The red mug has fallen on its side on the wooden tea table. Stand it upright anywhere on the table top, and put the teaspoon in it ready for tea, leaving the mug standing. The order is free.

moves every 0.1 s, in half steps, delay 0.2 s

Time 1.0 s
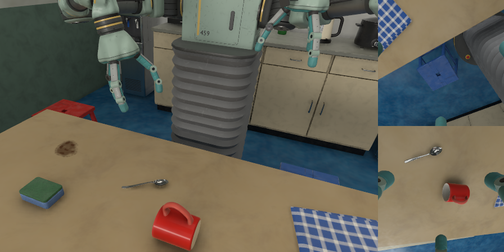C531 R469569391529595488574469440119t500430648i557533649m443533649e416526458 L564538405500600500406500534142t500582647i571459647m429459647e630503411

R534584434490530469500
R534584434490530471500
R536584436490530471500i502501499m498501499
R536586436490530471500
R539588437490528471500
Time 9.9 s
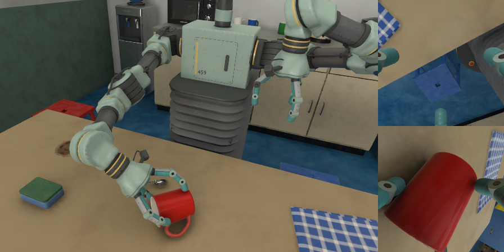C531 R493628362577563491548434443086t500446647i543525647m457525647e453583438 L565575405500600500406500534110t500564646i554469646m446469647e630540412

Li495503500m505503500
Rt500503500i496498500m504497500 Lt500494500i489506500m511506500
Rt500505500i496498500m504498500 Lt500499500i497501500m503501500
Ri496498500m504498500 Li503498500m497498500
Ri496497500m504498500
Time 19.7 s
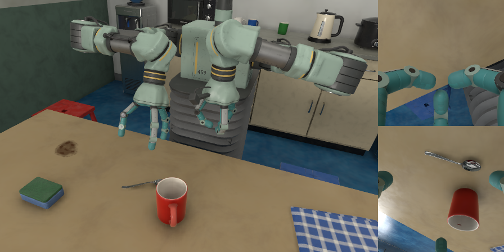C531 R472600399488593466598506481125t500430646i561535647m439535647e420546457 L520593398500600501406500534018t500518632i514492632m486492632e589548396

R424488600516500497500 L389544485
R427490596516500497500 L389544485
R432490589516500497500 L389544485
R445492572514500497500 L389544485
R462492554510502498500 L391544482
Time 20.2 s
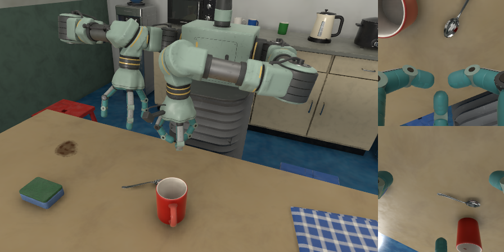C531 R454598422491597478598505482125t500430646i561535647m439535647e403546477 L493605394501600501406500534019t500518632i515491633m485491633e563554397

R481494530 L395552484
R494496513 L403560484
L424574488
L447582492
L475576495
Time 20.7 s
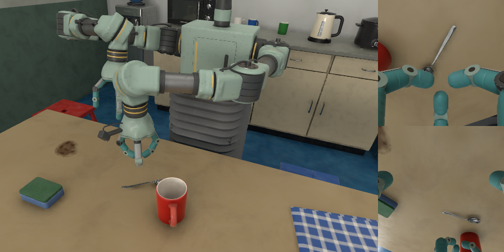C531 R445597433493598484598504482125t500430646i561535647m439535647e398546489 L468617390501600501406500534019t500518632i515491633m485491633e536560407

L491558498
L500532498
L502512502498502500500
hold
hold
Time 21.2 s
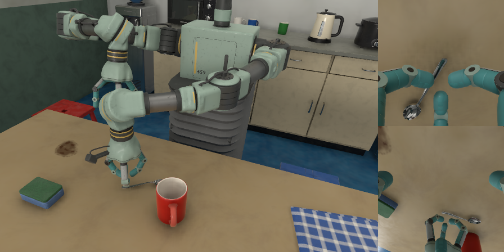C531 R445597433493598484598504482125t500430646i561535647m439535647e398546489 L460633389500600501406500534019t500518632i515491633m485491633e526570414

hold
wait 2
R504498499 L507496503
R506498499 L509496502
hold
hold
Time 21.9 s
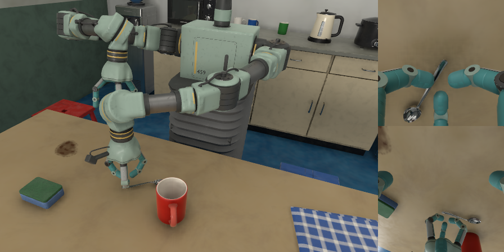C531 R445597433493598484598504482125t500430646i561535647m439535647e398546489 L460633389501600500406501535019t500518632i515491633m485491633e526570414

L504496501
R502496502
hold
L505500503
L503516504500498502500
L501530504
L501536504
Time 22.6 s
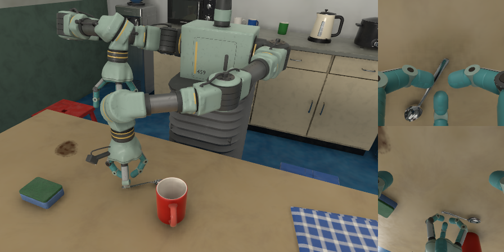C531 R445597433493598484598504482125t500430646i561535647m439535647e398546488 L461633389501600500406501535019t500518632i515491633m485491633e527570413

L503530504
L503524504
L505520503
L502512502
hold
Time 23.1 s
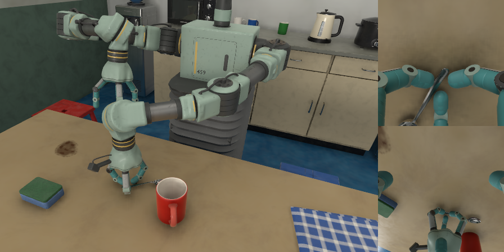C531 R445597433493598484598504482125t500430646i561535647m439535647e398546488 L461640389500600500406500534019t500518632i515491633m485491633e527574414

Li501500501m499500501
Lt500496501i497502501m504502501
hold
Lt500496501i496502501
Lt500496500i496503500m504502500
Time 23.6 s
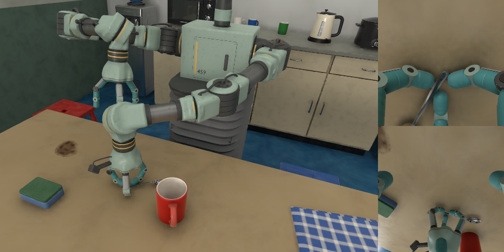C531 R445597433493598484598504482125t500430646i561535647m439535647e398546488 L460641389500600500406500534018t500517632i514491632m485491632e526575414

Lt500496500i501500500m504502500
Lt500496500i501500500m504502500
Lt500496500m504502500
Lt500496500m504502500
Lt500496500m504502500
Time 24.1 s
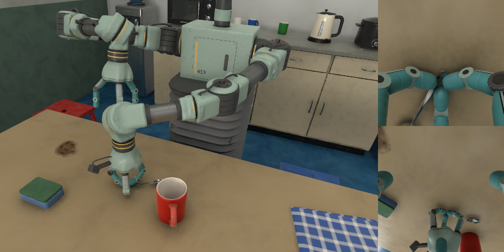C531 R445597433493598484598504482125t500430646i561535647m439535647e398546488 L460641389500600500406500534008t500511632i512492632m491495632e526575414

Lt500495500m504502500
Lt500499500m501500500
Lt500498498i497503498m503501498
L506504501i495504497m504502497
L506496501t500497498
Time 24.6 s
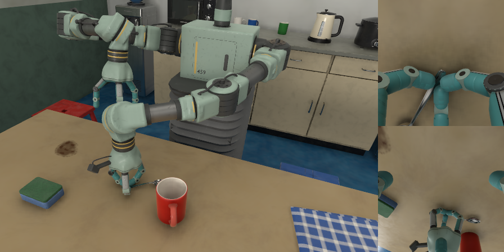C531 R445597433493598484598504482125t500430646i561535647m439535647e398546488 L460641389499600500406500535005t500508633i513491633m493496633e526575414

L506488501m505502497e498504502
L506480501
L505474503
L505470503
L503466504
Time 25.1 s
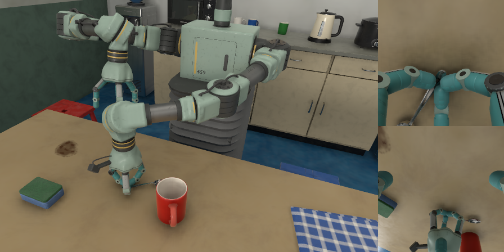C531 R445597433493598484598504482125t500430646i561535647m439535647e398546488 L461640389500600500406500534005t500508632i513492633m493497632e527575414

L503454504
L503446504
L504446501
L504456501
L504472501
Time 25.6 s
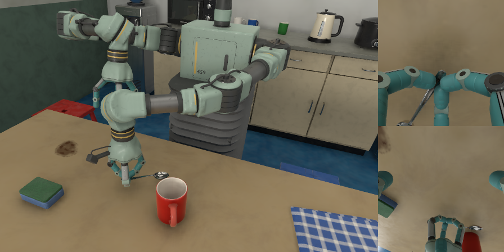C531 R445597433493598484598504482125t500430646i561535647m439535647e398546488 L460631389500600500406500534005t500508632i513492633m493497632e528570413

hold
hold
hold
L508470500498502509500
L512440500497506517500
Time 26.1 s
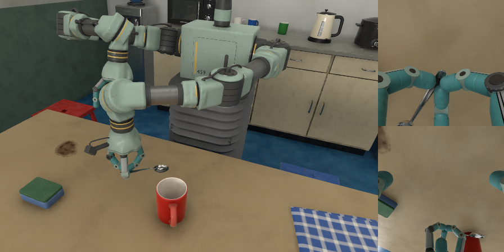C531 R445597433493598484598504482125t500430646i561535647m439535647e398546488 L461626389500600500406500534005t500508632i513492633m493497632e528566412

L520406496495508527500
L524390497496512531500
L527382495495514536500e585472457
L527388495495516540500e588486462
L531404492494514542500e585504465
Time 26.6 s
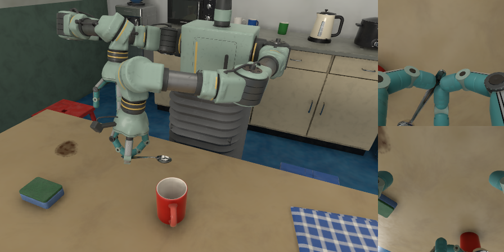C531 R445597433493598484598504482125t500430646i561535647m439535647e398546488 L463609388482598497410485540004t500508632i513492633m494497632e540561405

L535426491493514540500
L537446491493516540500
L539468488493516540500
L540480488494516542500
L542486488494516542500
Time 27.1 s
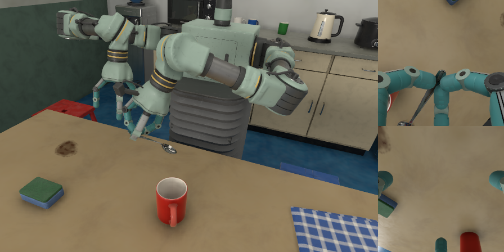C531 R445597433493598484598504482125t500430646i561535647m439535647e398546488 L469590386452587496424460552004t500508632i513492633m494497632e561562397

L542490488494516542500
L542490486493516540500
L540490486493516540500
L540490486494516542500
L540492486494514542500
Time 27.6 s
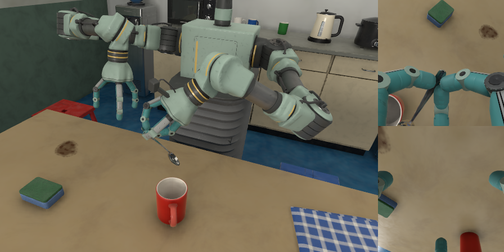C531 R445597433493598484598504482125t500430646i561535647m439535647e398546489 L478587382426567500448442563004t500508632i513492633m494497632e581578396

L540492486494514542500
L540492486494516542500e538576529
L538490486493516540500e528572529
L538492486493516540500
L535490489495514538500
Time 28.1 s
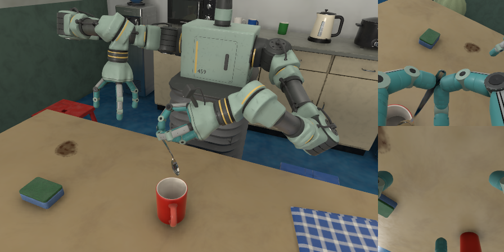C531 R445597433493598484598504482125t500430646i561535647m439535647e398546489 L486585379408539507478433571004t500508632i513492633m494497632e595595401

L527492491496512531500
L519494494496508523500
L512496498
hold
hold
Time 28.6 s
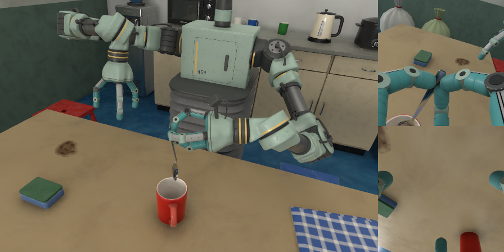C531 R445597433493598484598504482125t500430646i561535647m439535647e398546489 L492583377402516515501434575004t500508632i513492633m494497632e598606407

hold
hold
hold
L498498502
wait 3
L500522502
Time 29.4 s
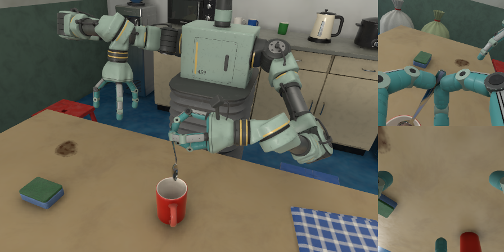C531 R445597433493598484598504482125t500430646i561535647m439535647e398546489 L493583377402515515502434575004t500508632i513492633m494497632e598607407

L500548502
L498574502498500502500
L500580500498502502500
L500582502
L500574502
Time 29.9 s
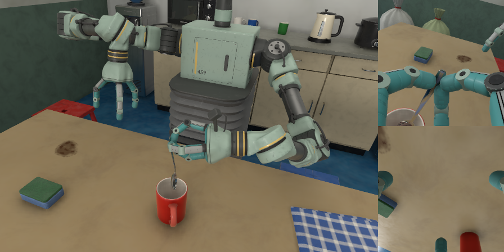C531 R445597433493598484598504482125t500430646i561535647m439535647e398546489 L492593377402514515502434575004t500508632i513492633m494497632e598611410

L498558502
L500540502
L500528502
L502524502
L500516502t500500499i497503497m501500498
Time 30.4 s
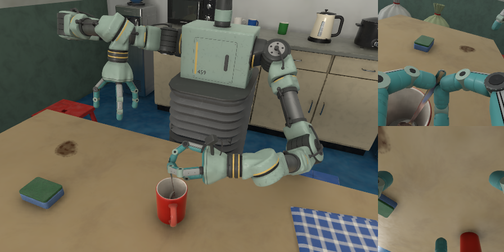C531 R445597433493598484598504482125t500430646i561535647m439535647e398546489 L492607377402514516503434575004t500508632i513492633m494497632e598618414

Lt500504500i499501499m496497500
Lt500508501i501500500m493495501
Lt500508501m493495501
hold
Lt500501500
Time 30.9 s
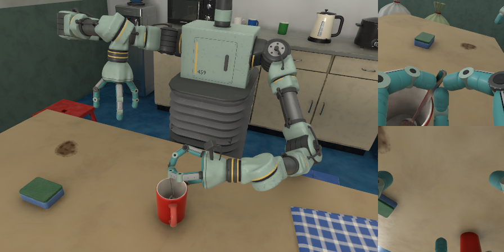C531 R445597433493598484598504482125t500430646i561535647m439535647e398546489 L492610377402514516503434575011t500513633i513492632m489494632e598620415

hold
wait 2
L512488500t500508500i507496500m493496500
L524478497t500513501i511494500m490494500
L532470496t500511501
L534468497t500501499i502499500m499499500
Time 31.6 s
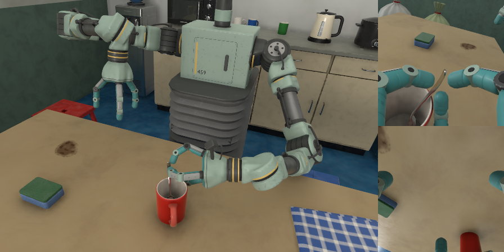C531 R445597433493598484598504482125t500430646i561535647m439535647e398546489 L493610377402514516503434575023t500520633i517490633m483490632e598620415

L538468497t500506501i506497500m494497500
L546466495t500509504i510494507m490494507
L560458493t500510506
L573448490t500506504
L579444489t500504503
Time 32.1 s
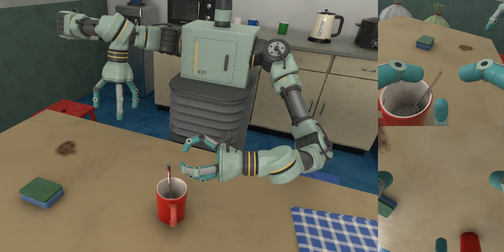C531 R445597433493598484598504482125t500430646i561535647m439535647e398546489 L502603375402515516503434575051t500533636i529483636m471483636e605616414

L575446489t500502501
L562454492t500502501
L544466496t500499499
L524480499
L510490500t500499500
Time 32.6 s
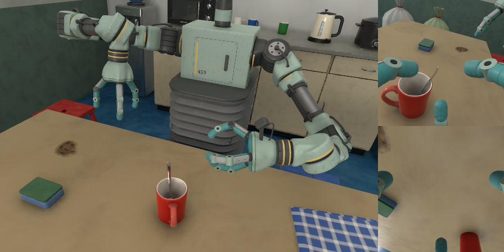C531 R446597433493598484598504482125t500430646i561535647m439535647e398546489 L518591373402514516503434575060t500538640i533481640m467481639e616609414

Lt500501500
hold
Lt500501500
hold
hold
